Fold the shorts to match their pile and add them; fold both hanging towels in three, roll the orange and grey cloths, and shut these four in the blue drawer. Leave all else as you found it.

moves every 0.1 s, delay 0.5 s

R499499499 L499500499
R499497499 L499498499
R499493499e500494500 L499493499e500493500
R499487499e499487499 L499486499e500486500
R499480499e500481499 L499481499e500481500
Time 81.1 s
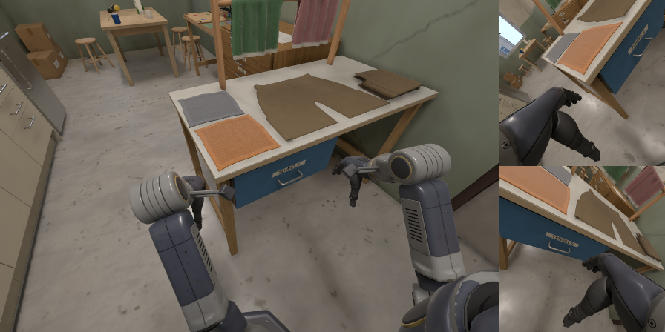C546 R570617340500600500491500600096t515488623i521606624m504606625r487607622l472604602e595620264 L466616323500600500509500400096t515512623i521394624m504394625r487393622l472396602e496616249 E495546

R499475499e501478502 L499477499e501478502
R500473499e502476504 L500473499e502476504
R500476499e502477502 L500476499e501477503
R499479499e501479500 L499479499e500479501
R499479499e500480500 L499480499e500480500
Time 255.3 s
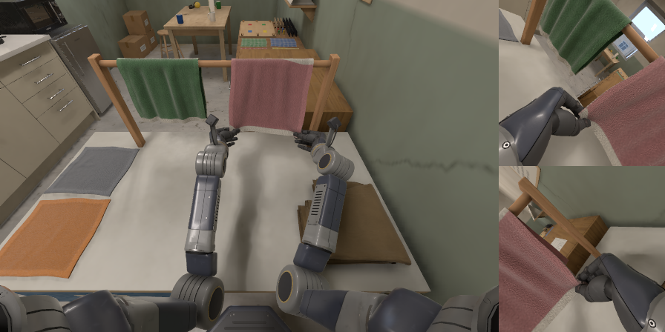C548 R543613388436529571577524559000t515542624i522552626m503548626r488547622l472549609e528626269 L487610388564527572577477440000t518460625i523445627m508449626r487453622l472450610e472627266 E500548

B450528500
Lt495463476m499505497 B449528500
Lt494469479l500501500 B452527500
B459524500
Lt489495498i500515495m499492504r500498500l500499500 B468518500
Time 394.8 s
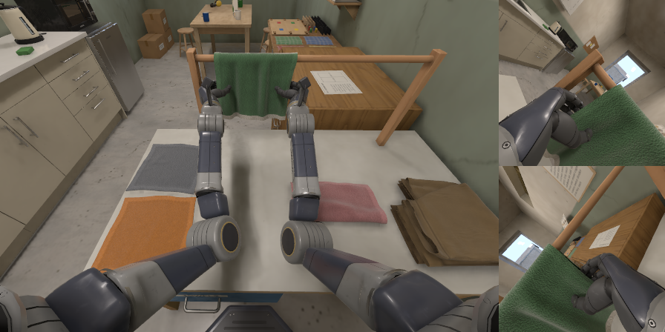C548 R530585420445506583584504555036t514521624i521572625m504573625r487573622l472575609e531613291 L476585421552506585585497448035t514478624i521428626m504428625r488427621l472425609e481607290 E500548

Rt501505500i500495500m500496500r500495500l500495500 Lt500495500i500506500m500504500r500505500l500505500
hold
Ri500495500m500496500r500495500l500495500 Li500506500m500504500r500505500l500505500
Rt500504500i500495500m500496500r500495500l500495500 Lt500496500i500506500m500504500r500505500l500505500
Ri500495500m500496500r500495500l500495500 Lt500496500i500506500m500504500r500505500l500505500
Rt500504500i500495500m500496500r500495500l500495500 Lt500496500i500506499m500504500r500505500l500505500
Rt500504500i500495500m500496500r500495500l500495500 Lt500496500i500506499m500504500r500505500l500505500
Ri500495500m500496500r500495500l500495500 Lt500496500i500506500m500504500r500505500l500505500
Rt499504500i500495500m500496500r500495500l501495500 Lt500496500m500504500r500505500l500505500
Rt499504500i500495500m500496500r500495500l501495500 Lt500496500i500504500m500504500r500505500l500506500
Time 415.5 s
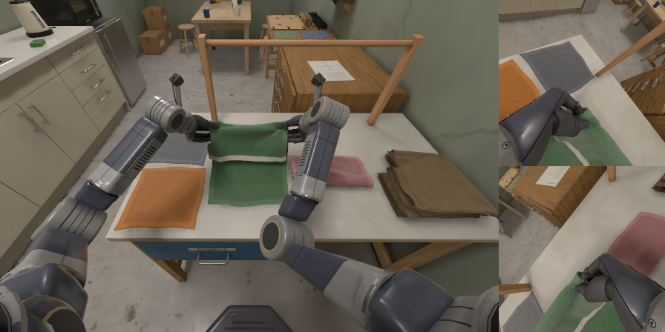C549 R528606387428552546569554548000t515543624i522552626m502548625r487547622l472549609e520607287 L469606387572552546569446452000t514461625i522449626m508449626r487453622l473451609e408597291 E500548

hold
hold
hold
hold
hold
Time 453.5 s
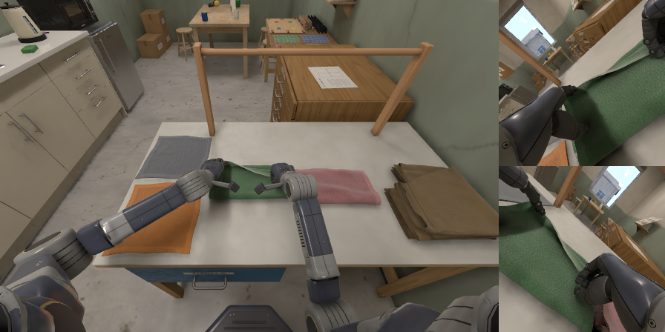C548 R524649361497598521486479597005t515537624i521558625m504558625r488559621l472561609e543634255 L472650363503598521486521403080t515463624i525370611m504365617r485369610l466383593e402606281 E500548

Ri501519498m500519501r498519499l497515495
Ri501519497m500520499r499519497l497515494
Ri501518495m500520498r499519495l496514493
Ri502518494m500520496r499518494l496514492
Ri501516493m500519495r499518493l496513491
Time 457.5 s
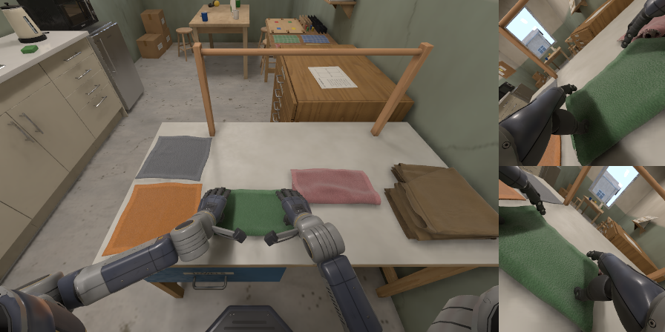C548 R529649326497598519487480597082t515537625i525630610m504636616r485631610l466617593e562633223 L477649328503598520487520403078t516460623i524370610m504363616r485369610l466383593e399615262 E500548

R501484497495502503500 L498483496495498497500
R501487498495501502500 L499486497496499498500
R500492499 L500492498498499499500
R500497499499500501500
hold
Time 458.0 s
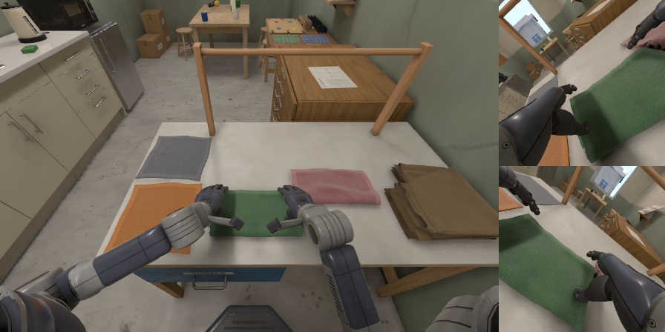C548 R529640324492599510491489599085t515533625i525630610m504636616r485631610l466617593e557635232 L476640326508599510492511401082t516464624i524370610m504363616r485369610l466383593e400615264 E500548

hold
hold
hold
L500500500
hold
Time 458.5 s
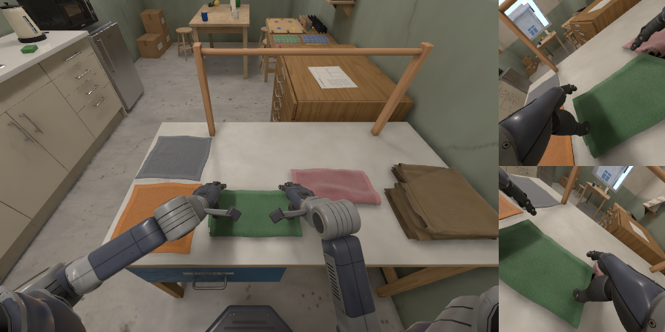C548 R529637324489599506492494599085t515533625i525630610m504636616r485631610l466617593e553636236 L476637325510599506494507400082t516464624i524370610m504363616r485369610l466383593e401615266 E500548

L500500499
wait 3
B499506500
B497516500
B494527500
B492537501
B490547501
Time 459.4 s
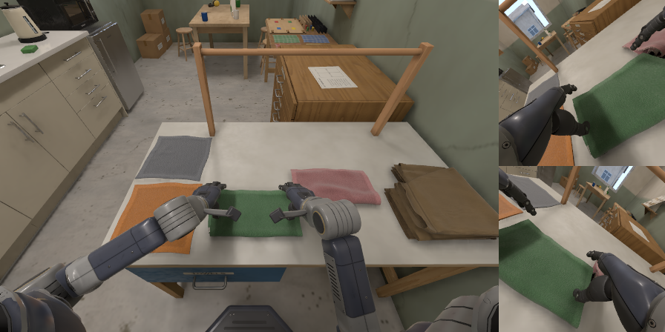C548 R529637324489599506492494599085t515533625i525630610m504636616r485631610l466617593e554636236 L476637325510599506494507400082t516464624i524370610m504363616r485369610l466383593e401615266 E500548

L498500499 B489554501
B488559501
B487563501
B487565501
B487564501
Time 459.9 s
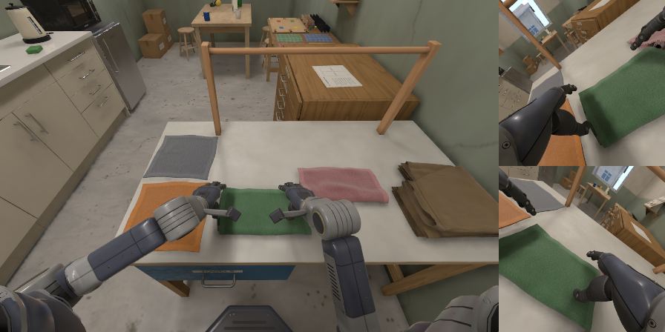C548 R528637324489599506492493599085t515533625i525630610m504636616r485631610l466617593e553636236 L475637325510599506494507400082t516464624i524370610m504363616r485369610l466383593e400615265 E500548

B487561501
B488556500
B490550500
B491542501
B493533501
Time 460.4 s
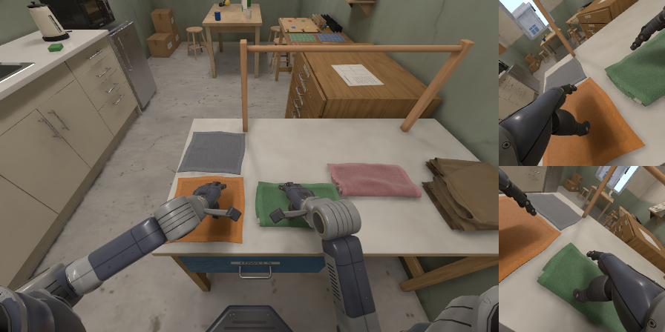C548 R529637324489599506492493599085t515533625i525630610m504636616r485631610l466617593e554636236 L476637325510599506494507400082t516464624i524370610m504363616r485369610l466383593e401615266 E500548

B495523500
B498512500
hold
R503500500
hold
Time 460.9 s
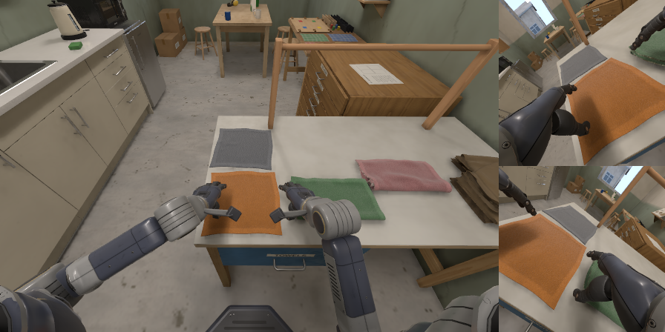C548 R530637324490599506492494599085t515533625i525630610m504636616r485631610l466617593e553636236 L477637325511599506494507400082t516464624i524370610m504363616r485369610l466383593e401615266 E500548

hold
hold
hold
hold
hold
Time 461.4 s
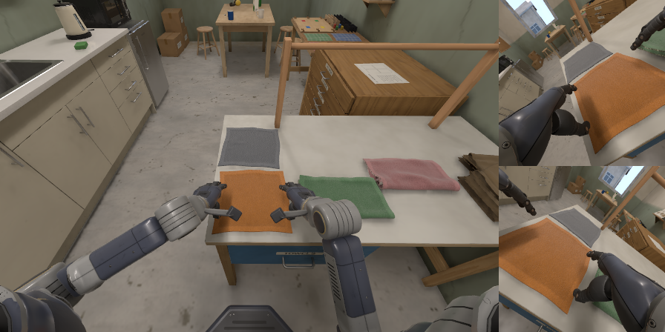C548 R529637324489599506492494600085t515533625i525630610m504636616r485631610l466617593e553636236 L476637325510599506494507400082t516464624i524370610m504363616r485369610l466383593e400615266 E500548

R499501499t500475500i497473513m500470509r503470512l505489509 L502501498t499525502i497528514m500530510r503529512l505511509
R496502498500501501500t500474499i496458515m500458510r503463512l506479514 L503502497500499499500t499528500i497543515m500542509r503536511l507521514
R494504497499502502500i497462512 L503503497499498498500m500537507
R494505498499502502500i499476503m500483501r500484502 L503504497t500512498i499523503r500516501
R494505498500502501500t500499500i500485501m500489500r500487500l501492503 L503505497500499499500t500503499i500514500m500511500r500513500l501506503
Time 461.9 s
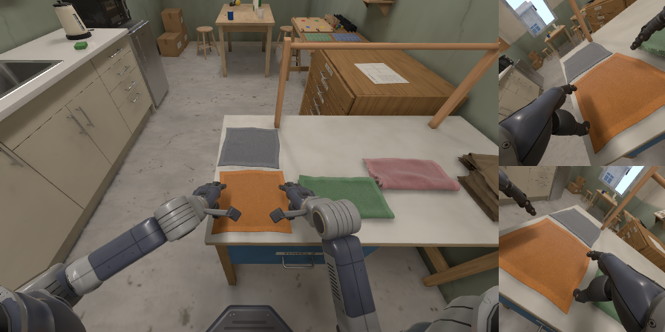C548 R529637324489599506492494599085t515533625i525630610m504636616r485631610l466617593e554636236 L476637325510599506494507400082t516464624i524370610m504363616r485369610l466383593e401615266 E500548

R494506498500503501500t500502499i500487500m500488499r500488500l501489503 L503505497499498498500t500499499i500513500m500512500r500513501l500507503
R496507498499503502500t500505499i500489500m500488500r500488500 L503506497499498498500t500494500i500511501m500512500r500513500l500512503
R497507498499502502500t500508500i500495500m500488500r500488500l500487501 L503507497499498498500t500491500i500505500m500512500r500512500
R498507498500502502500t500509500i500497500m500489500r500495500l500489500 L502507497t500491500i500503500m500512500r500505500l500512500
R499507498500502501500t501509499i500494499m500498499r500494500 L501507498500499499500t501491499i500506499m500502499r500506500l500509499
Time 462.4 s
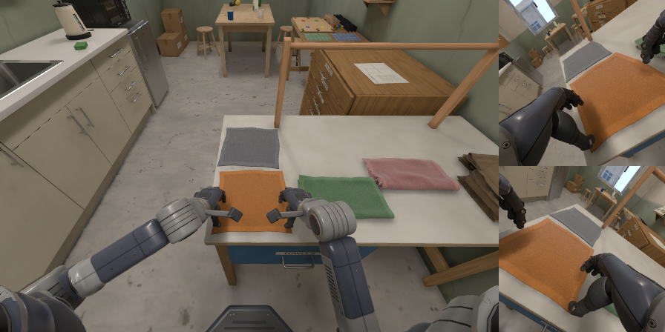C548 R527639323487599505495494600067t515508625i521586625m504595625r488593622l472596607e555635235 L478639324512599505496506400066t515491625i521414625m504405625r488406621l473404606e402616264 E500548

R500507498t500500499i500499500m500498500l500499500 L500507498t500501500i500501500m500502500r500503500l500500499
R500508499t500503500i500498500m500499500l500499500 L500507499t500496500i500502500m500502500l500502500
R500508499t501517497i500492499m500493500 L500507499t501483496i500508498m500508499
R500507499t500502500i500501500m500498500 L500507499t500498500i500499500m500501500l500504500
R501506499t500506499i500498500m500498500 L500507499m500501500
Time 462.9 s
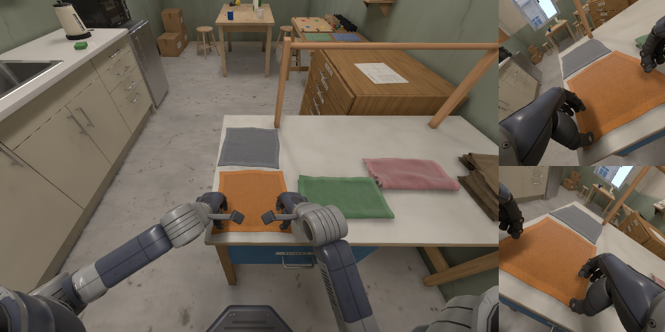C548 R524643323485599505500495600043t515517625i521574625m504577625r488577622l472578609e557635232 L479642323515599504499505400042t515482624i521426625m504424625r488423622l473420610e403618261 E500548

R501505499t499491502i500506501 L500505499
L500502499t500505501i500497501
hold
Rt500498500 Lt500501500
hold
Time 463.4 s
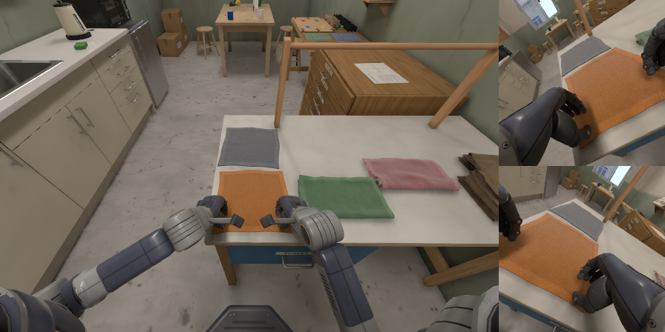C548 R524647323485599504500496600029t516527623i521569625m504573625r488574622l472576609e558635230 L479647323516599504499505400028t516472623i521431624m504427625r488426621l473424609e402618259 E500548

R500500499 L501501499
R500504500500500501500 L500505499
R499508501 L500508499
R500506501 L500505499500499500500
hold
hold
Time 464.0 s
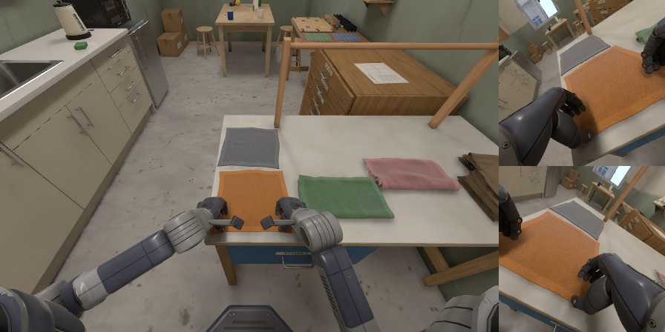C548 R524648323485599505500495600037t515521624i521573625m504573625r488574622l472576609e559635229 L479648323515599505499505400038t515480624i521427626m504427625r488426621l473424609e402618259 E500548

hold
hold
L500500499
R500501499 L500501499
R500502499 L501502499
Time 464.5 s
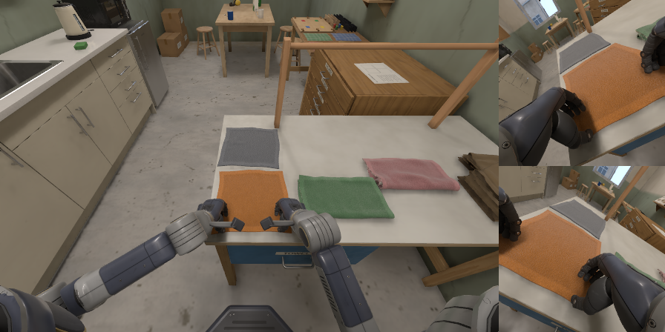C548 R524650323484599504500496600037t515521624i521573625m504573625r488574622l472576609e559634229 L479650323515599504500505400038t515480624i521427626m504427625r488426621l473424609e402619258 E500548

R499502499 L501503500
R499502499 L501504500
R500502499 L501505499
R500502500 L501505499m500499500
R500503500 L501505499499500500500
R500503500
Rm500501501 Lm500499501
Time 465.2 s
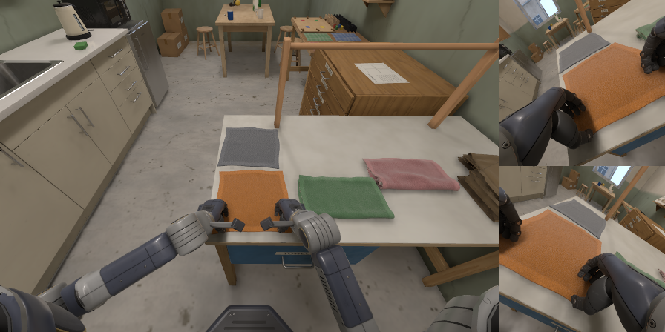C548 R524651323484599505500495600037t515521624i521573625m504573625r488574622l472576609e559634229 L479651323516599505500505400038t515480624i521427626m504427625r488426621l473424609e402619258 E500548

hold
Rt501499501
Lt501501501
hold
R500504499t501499500
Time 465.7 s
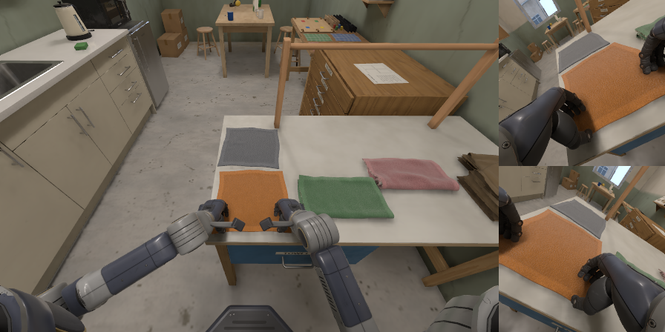C548 R524651324484599505500495600037t515521624i521573625m504573625r488574622l472576609e559634229 L479651323516599504500504400037t515479624i521426626m504427625r488426621l473424609e403619258 E500548

L500505500
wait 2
Rt502499500
R500504500m500501500
Rt502498500 Lt502502501
Lr500501501
Rt501503501i500495500m500497501r500496500l500496500 Lt501496500i500506499m500504500r500504500l500505500
R500504499m500496500r500495500l500495500 L500504499t500494500i500507500m500505500r500505500
R500505499t500504500i500494500m500495500r500495500l500495500 Lm500505500r500506500l500505500
Rt500506500i500494500m500494500r500495500l500495500 Lt500494500i500505500m500505500r500505500l500505500
R500505500i500495500m500495500r500495500l500495500 L500505501t500494500i500506500m500505500r500505500l500505500
R500504500i500494500m500495500r500495500l500495500 Lt500493499i500506499m500505500r500506500l500505500
Rt500506500i500494500m500495500r500495500l500495500 Lt500493499i500506500m500505500r500506500l500505500
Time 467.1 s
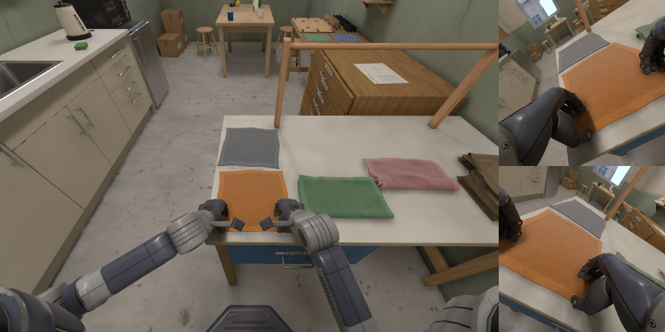C548 R524651324484599505500495600033t515521625i521569626m504570625r488570622l472572609e559634229 L479651323516599504500504400031t515477625i521432626m504430625r488430622l473429609e402619259 E500548

Rt500507500i500494500m500495500r500495500l500495500 Lt500493499i500506500m500505500r500506500l500505500
R501505500i500494500m500495500r500495500l500495500 Lm500504500r500506500l500505500
Rt500507500i500494500m500495500r500494500l500495500 Lt500496500i500506500m500504500r500506500l500505500
Rt500507499i500494500m500495500r500494500l500495500 L500505499t499496500i500506500m500504501r500506500l500505500
Rt500507499i500493499m500495500r500494500l500494500 Lt499496500i500506500m500504501r500506500l500505500
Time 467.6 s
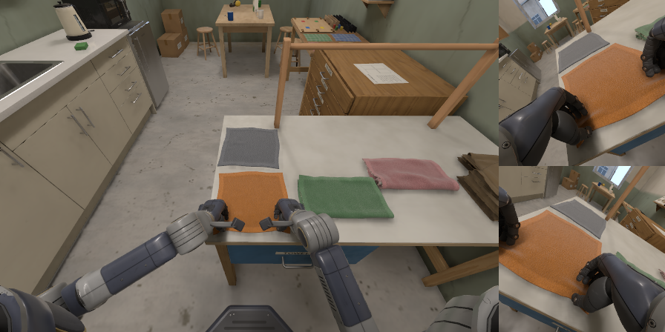C548 R524651324484599505500495600023t515525625i521561626m504564625r488564622l472566609e559634229 L479651323516599504500504400018t515472625i521439625m504437625r488437622l473435609e402619258 E500548

Rt500507499i500493499m500495500r500494500l500494500 Lt499495500i500507499m500504501r500506500l500505500
Ri500494499m500495500r500494500l501494500 Lt499494500i500507498m500505500r500506500l500505500
Rt499501500m500495500r500494500l501494500 L500505499t500498499m500505500r500506499l500505500
Rm500497500r500494499 Lt500490497i499507498m500502499r500505499l500505500
Rt501520493i499490496m500496497l500497500 Lt502473489i498516493m501507496
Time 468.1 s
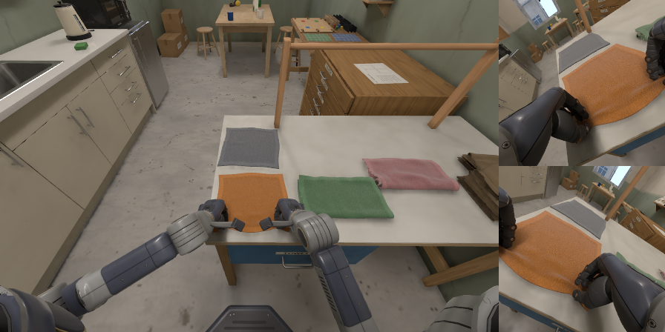C548 R524651324484599505500495600007t516533625i521553626m504557625r488556622l472558609e559634229 L479651323516599505500505400007t516467625i521447626m504443625r488445622l473443609e402619258 E500548

Rt503536484i498483492m501492495 Lt505458479i497523488m501510494r500502500
Rt506547474i497476487m501488493r500499500 Lt506454474i498526486m501511494
Rm501490495 L499504499
R501504499
L500505500
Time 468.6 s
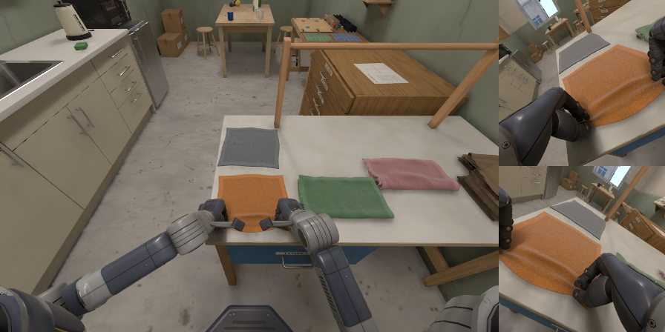C548 R524651324484599505500495600003t516532625i521548625m504553625r487548622l473550609e559634229 L479651323516599505500505400003t515467625i520450625m504447625r488452622l472450609e402619258 E500548

R501505499i497474486
hold
hold
hold
hold
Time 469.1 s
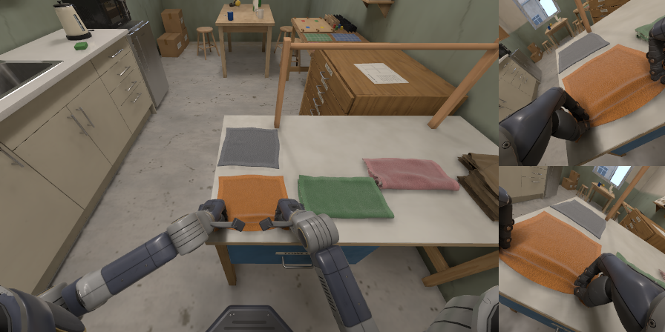C548 R524651324484599505500495600000t516536624i521550626m507550624r488547621l472549610e559634229 L479651323516599504500504400000t515464624i521449626m505448624r488453622l472451609e403619258 E500548

hold
hold
L500505499
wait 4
R501498498 L499498498
R502491497499500500500 L499491498
R502483497 L499484498
R502478496 L499479496
R502476496 L498476495
R502475496 L498475496
R501474496 L499474497
R501473496 L500473496501500500500
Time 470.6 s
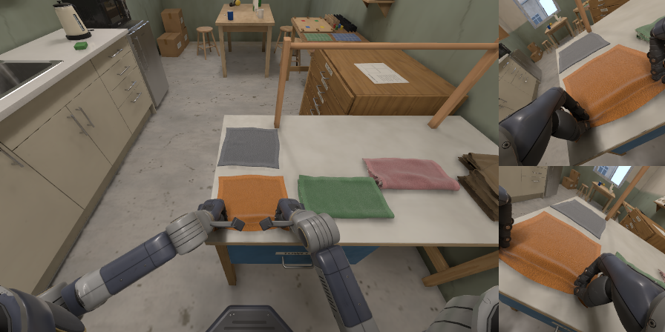C548 R524649323484599504500496600000t516537624i521550626m507550624r487547622l472549610e558635230 L479649322516599504500504400000t515464624i521449626m505449624r488453622l472451609e403619258 E500548

R501472496 L500471496e503495517
R501470495501500500500 L500471495e503493521
R501470495 L500471495e504493523
R500470495 L500470495501500500500
R500470496 L501470495
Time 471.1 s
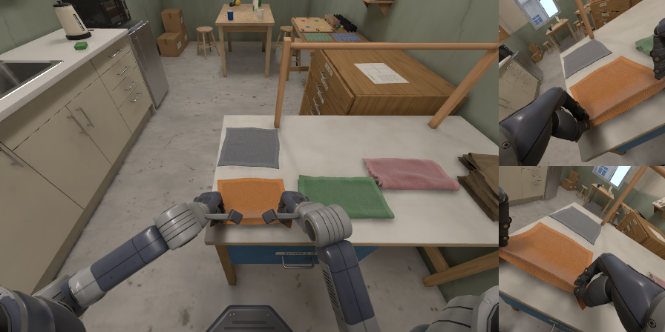C548 R524634321484599504500496600000t516537624i521550626m507550624r487547622l472549610e553636237 L478634321516599505500505400000t515464624i521449626m505449624r488453622l472451609e405619263 E500548

R501472496501500499500 L501472496501500501500
R501479496 L501478497
R501485497 L500485497501501500500
R501485500502500500500e482494512 L500489497
R502483502503501500500e462490506 L500489497
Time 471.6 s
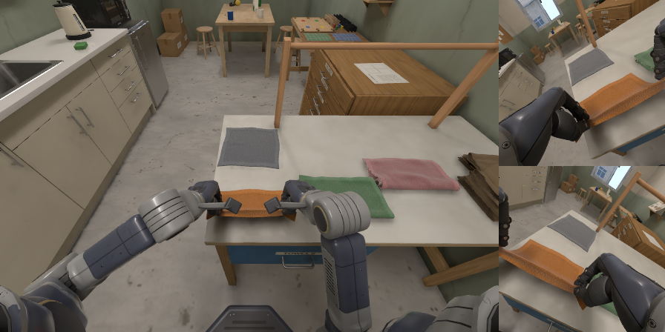C548 R524619319484599505500495600000t516537624i521550626m507550624r487547622l472549610e545635252 L478619319516599506500506400000t515464624i521449626m505449624r488453622l472451609e407614276 E500548

R500488498501500500500e446485496 L500489498
R499489494e438477495 L499484497501500500500e498483517
R500483493e437468500 L500478496e496473523
R500478494e445463505 L500476496502500500500e496469523
R501478496e457464506 L501478497e496469520
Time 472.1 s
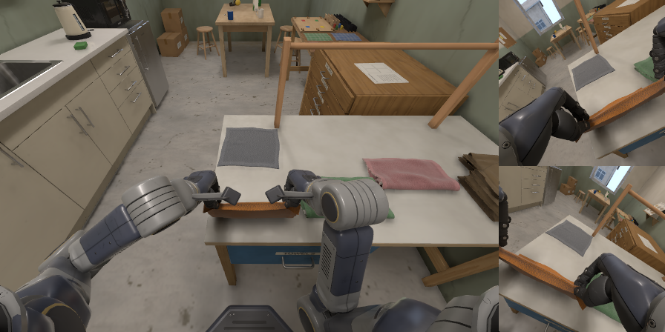C548 R525609319484598509501491600000t516537624i521550626m507550624r487547622l472549610e533631260 L478610317516598507500507400000t515464624i521449626m505449624r488453622l472451609e410610284 E500548

R502481497501500499500e468468506 L501480497501500501500t506456475e495470516
R502483497e476473505 L501483497e494472513
R502489497e486483504 L501489497e495482507
R501495498
hold
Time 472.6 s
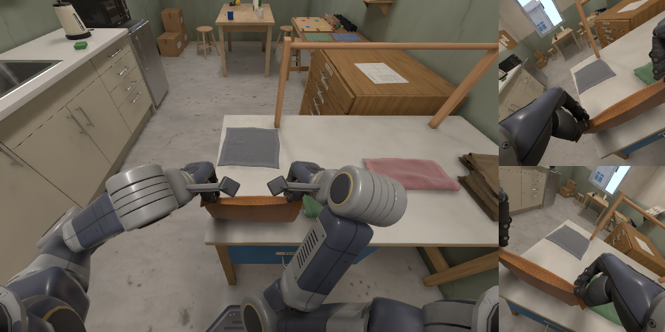C548 R524598316484598509500491600000t516537624i521550626m507550624r487547622l472549610e504614261 L478598316516598509500509400000t515464624i521449626m505449624r488453622l472451609e408597294 E500548

hold
hold
hold
hold
hold
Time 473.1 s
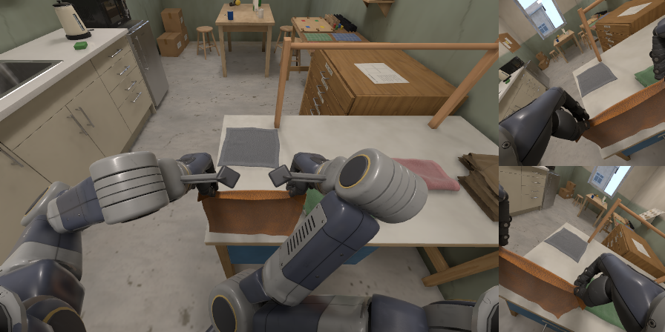C548 R525594316485598509500491600000t516537624i521550626m507550624r487547622l472549610e497607262 L478594315516598510500510400000t515464624i521449626m505448624r488453622l472451609e407589298 E500548

hold
hold
hold
hold
hold
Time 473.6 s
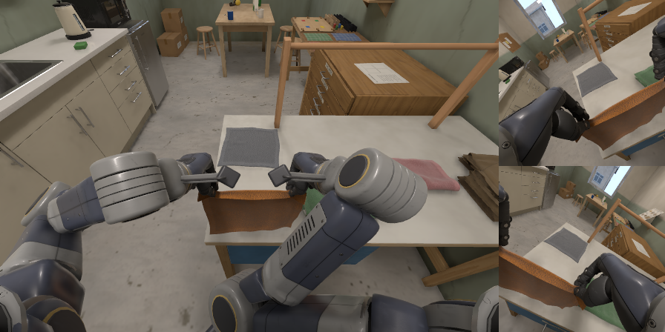C548 R525594316485598509500491600000t516537624i521550626m507550624r487547622l472549610e497607262 L478594315516598510500510400000t515464624i521449626m505448624r488453622l472451609e407589298 E500548

hold
hold
hold
hold
hold
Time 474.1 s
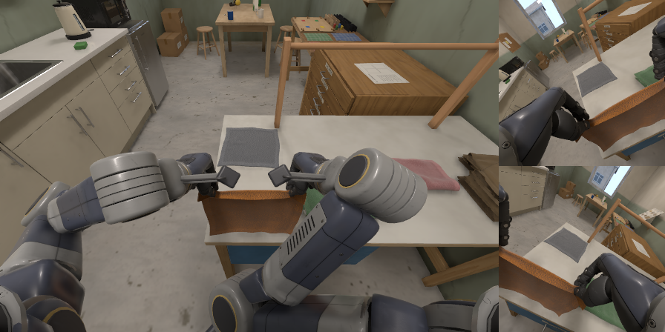C548 R525594316485598509500491600000t516537624i521550626m507550624r487547622l472549610e497607262 L478594315516598510500510400000t515464624i521449626m505448624r488453622l472451609e407589298 E500548

hold
hold
hold
hold
hold
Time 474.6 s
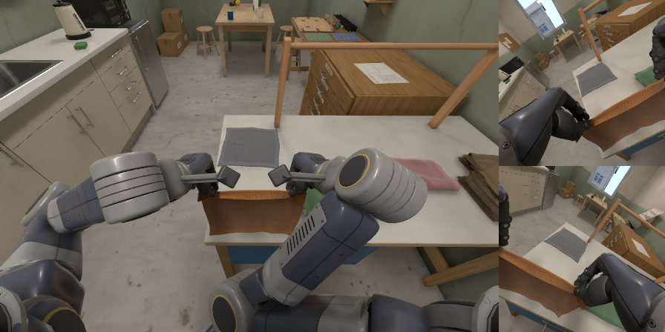C548 R525594316485598509500491600000t516537624i521550626m507550624r487547622l472549610e497607262 L478594315516598510500510400000t515464624i521449626m505448624r488453622l472451609e407589298 E500548

hold
hold
hold
hold
hold
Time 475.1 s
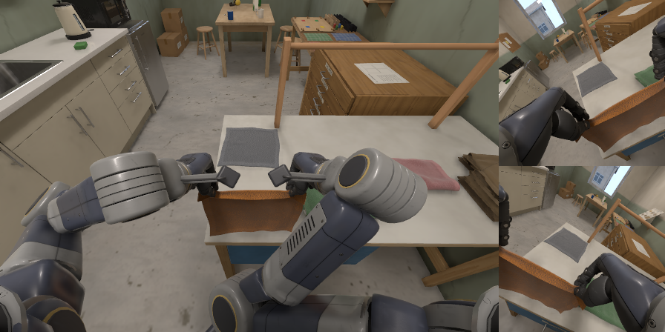C548 R525594316485598509500491600000t516537624i521550626m507551624r487547622l472549610e497607262 L478594315516598510500510400000t515464624i521449626m505448624r488453622l472451609e407589298 E500548

hold
hold
hold
hold
hold
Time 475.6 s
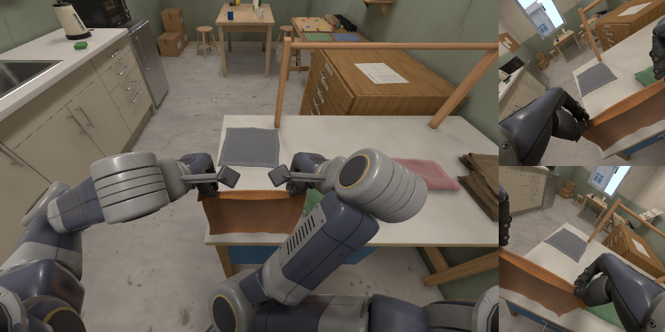C548 R525594316485598509500491600000t516537624i521550626m507551624r487547622l472549610e497607262 L478594315516598510500510400000t515464624i521449626m505448624r488453622l472451609e407589298 E500548

hold
hold
hold
hold
hold
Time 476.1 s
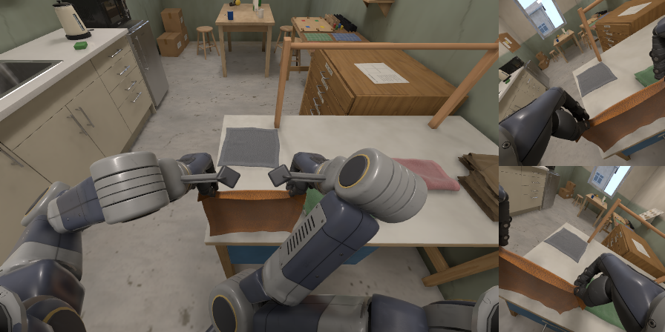C548 R525594316485598509500491600000t516537624i521550626m507551624r487547622l472549610e497607262 L478594315516598510500510400000t515464624i521449626m505448624r488453622l472451609e407589298 E500548

hold
hold
hold
hold
R501503504e499500497 L500503503501500500500e493500495
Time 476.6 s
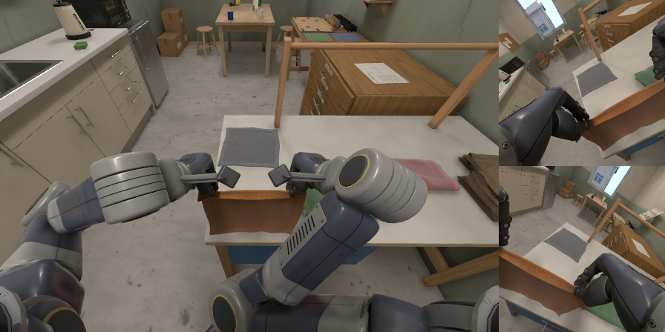C548 R525594316485598509500491600000t516537624i521550626m507551624r487547622l472549610e497607262 L478594315516598510500510400000t515464624i521449626m505448624r488453622l472451609e407589298 E500548

R501507508501500501500e498501493 L500507508e488499492
R501510510e496500491 L501509510e486495491
R502511511501500500500e494497490 L501510511e485492492
R501511513e494496490 L501511513501500500500e484491491
R501512514501500500500e499500493 L500512514e488497491
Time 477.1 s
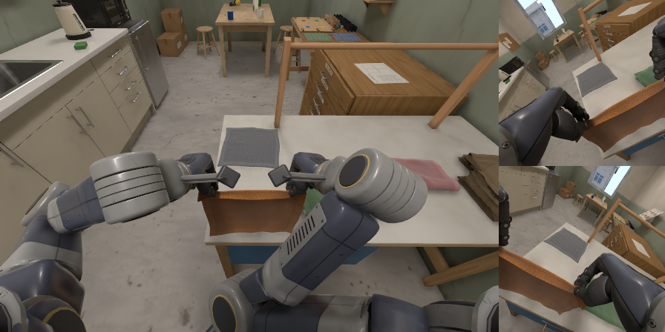C548 R525594317485598509501490600000t516537624i521550626m507551624r487547622l472549610e496607261 L478594316516598510500510401000t515464624i521449626m505448624r488453622l472451609e406589298 E500548

R501512515e503505496 L500512515501500500500e492504492
R502513515502500500500e506508498 L501513516e495508491
R502514516 L501514517502500500500e496509492
R501515517 L501515517e497509492
R501515517501500500500 L500516518
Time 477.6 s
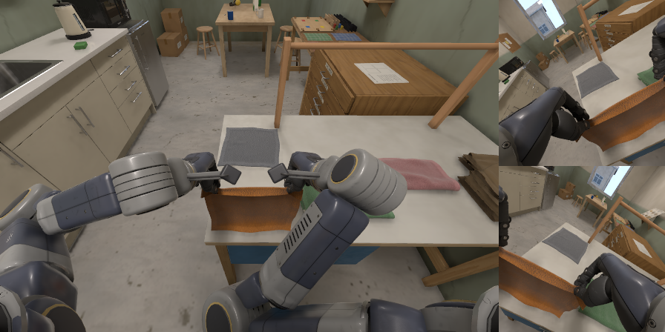C548 R525600323484598510500489599000t516537624i521550626m507551624r487547622l472549610e495606257 L478600322516598511500511401000t515464624i521449626m505448624r488453622l472451609e399586293 E500548

R502516517502500500500 L500516518501500500500e501515492
R502516518e511513501 L501516518502500500500
R501516518502500500500 L501517518502500500500
R501517518502500500500 L500517519502500500500
R501517519502500500500 L500517519502500500500
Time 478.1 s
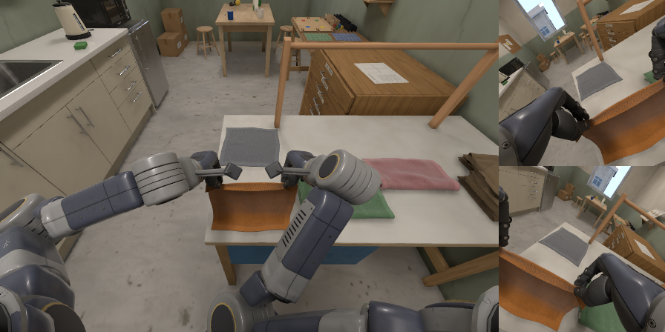C548 R525608332484598512500488599000t516537624i521550626m507551624r487547622l472549610e498610256 L478608332516598512500513401000t515464624i521448626m505448624r488453622l472451609e398590289 E500548

R501517519502501500500 L500518519502500500500
R502517518502501500500 L500518519
R501517518502500500500 L501518519502500500500
R501517518 L501517519e503504500
R502517518502500500500 L500516518502500500500e503503501
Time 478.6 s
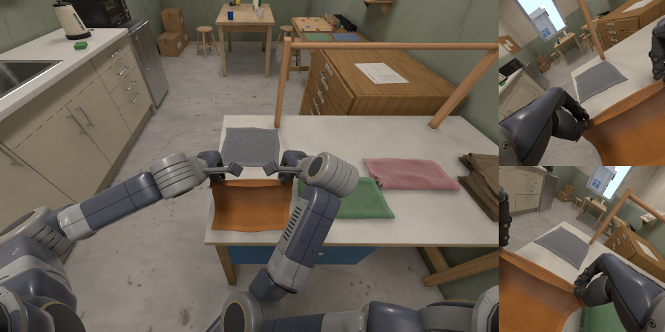C548 R525617343484598515500485599000t516537624i521550626m507551624r487547622l472549610e503615256 L478617342516598515500515401000t515463624i521448626m505448624r488453622l472451609e399596286 E500548

R501516518503500500500 L500516518502500500500e504504501
R501515517 L501516518502500500500e505505501
R501515516502500500500 L500516517503500500500e506504501
R502515516502500500500 L500515516
R501514515502500500500 L501514515502500500500
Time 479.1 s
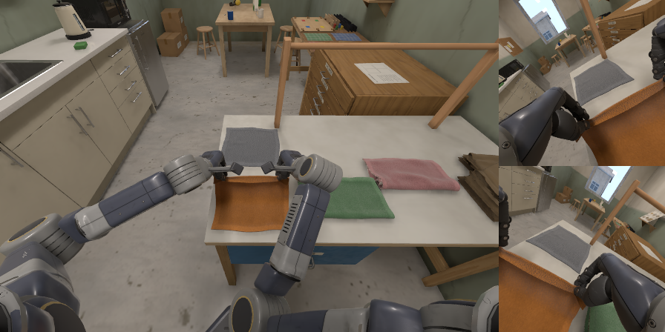C548 R525627353484597517500483599000t516537624i521550626m507551624r487547622l472549610e506617258 L478627353516597517500517402000t515463624i521448626m505448624r488453622l472451609e400599285 E500548

R501513514502500500500 L501514515502499500500
R501512513502500500500 L500513514502499500500
R501511512502500500500 L500511513502500500500
R501511511502500500500 L500511512
R501510511e500498506 L500510511502500500500
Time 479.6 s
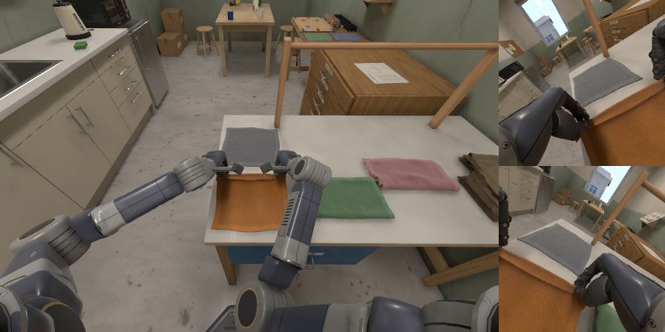C548 R525636363484597520500480598000t516537624i521550626m507551624r487547622l472549610e508618261 L479635363516597520499521402000t515463624i521448626m505448624r488453622l472451609e403602286 E500548

R501508509502500500500e499498506 L500508509
R501504505e500499503 L500504505
hold
L500499499
hold
